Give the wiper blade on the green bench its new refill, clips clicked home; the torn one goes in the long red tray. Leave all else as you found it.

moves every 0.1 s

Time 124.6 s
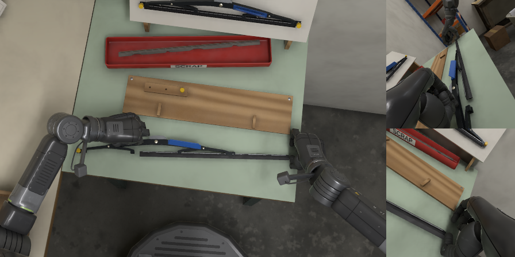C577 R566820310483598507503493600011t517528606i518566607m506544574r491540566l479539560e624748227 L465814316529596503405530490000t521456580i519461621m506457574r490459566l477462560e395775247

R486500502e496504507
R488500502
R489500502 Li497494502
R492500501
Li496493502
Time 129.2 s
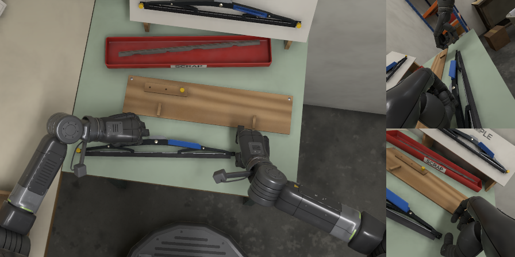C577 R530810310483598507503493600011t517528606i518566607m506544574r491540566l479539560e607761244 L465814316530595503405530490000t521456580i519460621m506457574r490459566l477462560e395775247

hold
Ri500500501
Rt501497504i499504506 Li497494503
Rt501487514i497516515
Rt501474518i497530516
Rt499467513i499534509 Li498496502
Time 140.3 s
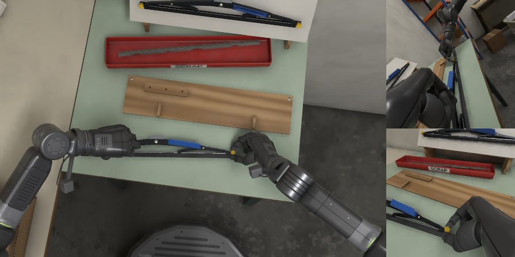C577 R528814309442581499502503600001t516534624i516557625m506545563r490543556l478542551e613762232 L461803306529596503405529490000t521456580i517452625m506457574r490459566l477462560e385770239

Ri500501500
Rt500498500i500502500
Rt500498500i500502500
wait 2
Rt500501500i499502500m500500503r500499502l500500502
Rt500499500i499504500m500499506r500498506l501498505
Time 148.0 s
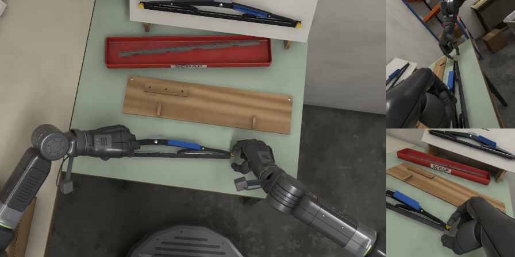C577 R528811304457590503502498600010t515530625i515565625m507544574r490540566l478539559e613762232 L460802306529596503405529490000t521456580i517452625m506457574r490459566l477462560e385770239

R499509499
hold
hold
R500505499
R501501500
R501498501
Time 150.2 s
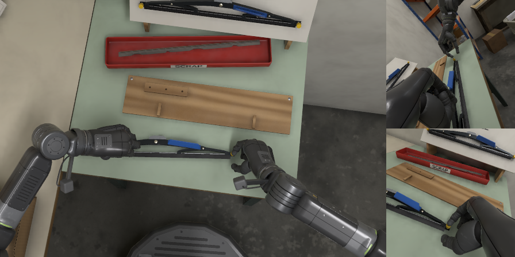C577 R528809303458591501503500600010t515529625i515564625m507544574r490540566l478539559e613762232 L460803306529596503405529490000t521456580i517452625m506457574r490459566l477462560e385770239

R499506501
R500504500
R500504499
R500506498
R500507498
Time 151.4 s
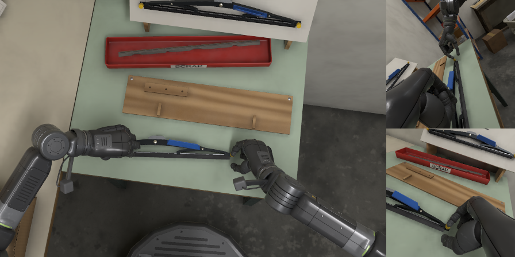C577 R528811304457590503503498600009t515529625i516562625m507544574r490540566l478539559e612763232 L460803306529596503405529490000t521456580i517452625m506457574r490459566l477462560e385770239

R501501498t500499500i498508501e501496503 L499496499
R501496499t500497500i498512501 L498493498
R502491500t500499500i498508500 L498491497
R503487500500500501500t500495500i500507499 L498489496
R507486500500500502500t500499500i501497499 L497486495
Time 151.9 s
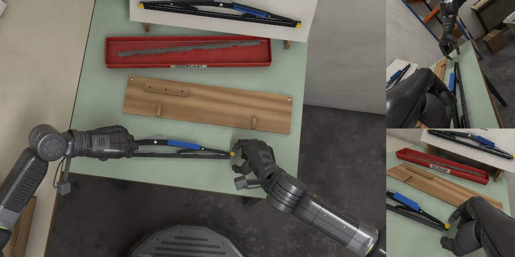C577 R529808303458591501503500600018t515526625i514573626m507544574r490540566l478539559e614761232 L459799304529596503405529490000t521456580i517452625m506457574r490459566l477462560e383768238

R512484500500500504500t500494500i501501500 L496483493
R516483500500500505500t500496500i500499500 L495482492
R520481500500500505500t500493500i500504500 L495482493
R522480499500500506500t500498500i500501500 L495482493
R522480499500500506500t500494500i500506500 L496484493
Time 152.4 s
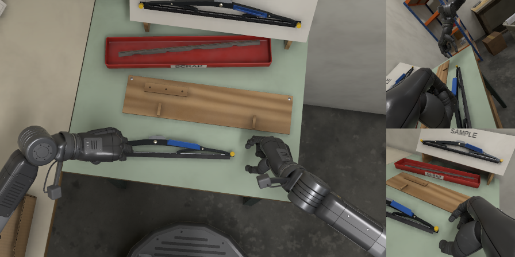C577 R537799303450587502503500600026t515519625i515575626m507544574r490540566l478539559e621751227 L457790301529596503405529490000t521456580i517452625m506457574r490459566l477462560e378764237

R520481500500500506500t500499500i500501500 L497486494
R516484500500499505500t500494500i500506500 L498489496
R513488500500499504500t500499500i500501500 L497491497
R509492500t500493500i500506500 L498493498
R506495501500500502500i500505500 L499495499
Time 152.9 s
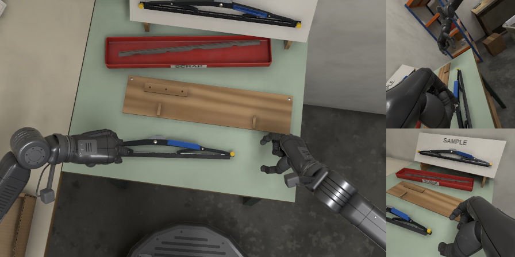C577 R545791302443582501502500600033t515514625i515580626m506544574r490540566l478539559e627742222 L455784298529596503405529490000t521456580i517452625m506457574r490459566l477462560e376761236

R503497501
R501499500
hold
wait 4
L499500500
hold
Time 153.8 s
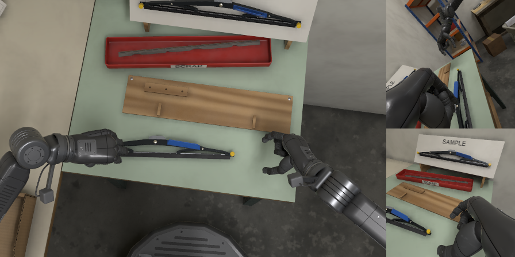C577 R546790303442582502502500600040t515509625i515584626m506544574r490540566l478539559e627741221 L455784298529596503405529490000t521456580i517452625m506457574r490459566l477462560e376761236

hold
hold
hold
hold
hold
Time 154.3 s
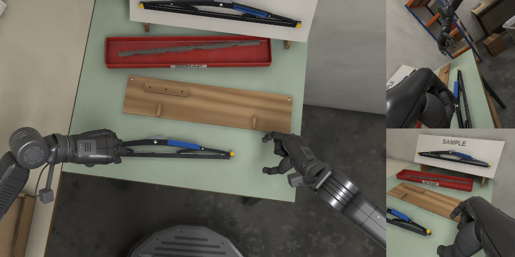C577 R546790303442582502502500600040t515509625i515584626m506544574r490540566l478539559e627741221 L455784298529596503405529490000t521456580i517452625m506457574r490459566l477462560e376761236

hold
hold
hold
hold
hold
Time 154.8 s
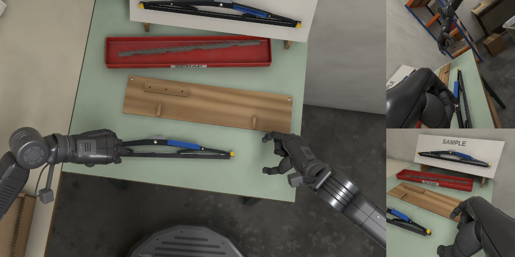C577 R546790303442582502502500600040t515509625i515584626m506544574r490540566l478539559e627741221 L455784298529596503405529490000t521456580i517452625m506457574r490459566l477462560e376761236

done
